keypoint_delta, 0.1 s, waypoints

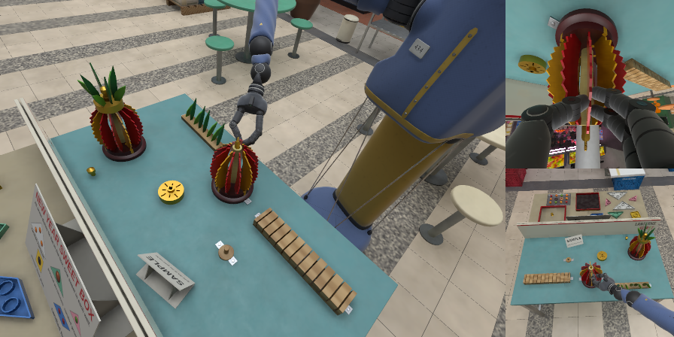R 47 620 662, -17 59 -79, 97 -5 -25, 0, tips 0 -11 176, 15 10 178, -15 10 178. Base. Camera 813, 10 76 65, 99 -13 0

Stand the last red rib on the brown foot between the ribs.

R499511502501499499501499500t500510496i500492497m500491496 B500500500
